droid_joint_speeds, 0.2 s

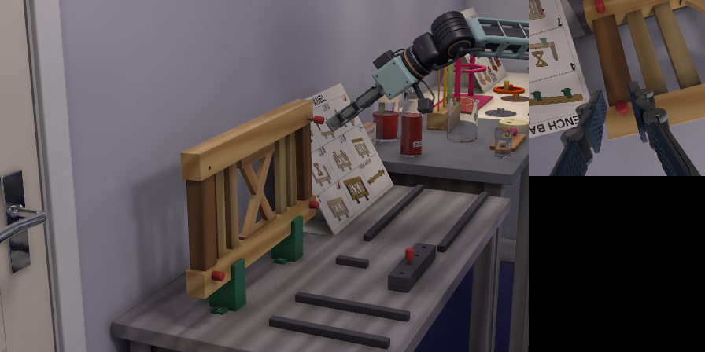R joints 86 90 101 140 58 -65 -123, 537 -78 1040, 78 6 -63, -8 100 0, 28. Torso joints 383. Base. Camera -190 1494 1419, 48 -83 -28, -87 -50 -2

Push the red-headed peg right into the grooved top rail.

[0.02, 0.00, 0.00, 0.02, 0.00, 0.01, 0.01, 0.79, 0.001, 0.000, 0.000, 0.00]
